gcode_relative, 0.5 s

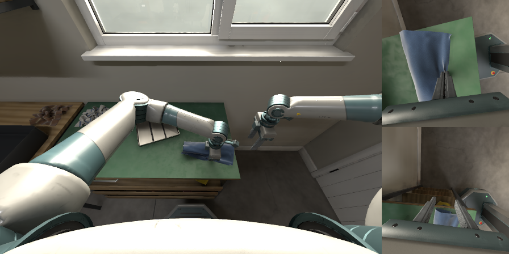R 483 -329 102, 0 0 -100, -100 6 0, 60. L 431 -113 13, 1 0 -100, -100 8 -1, 2. Base. Head 0 52. Camera 130 -2 690, 61 0 -79, 0 -100 0

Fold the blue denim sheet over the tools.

T2 G91 G1 X-1.0 Y1.0 Z14.0 A0.0 B0.0 C0.0 S0.0
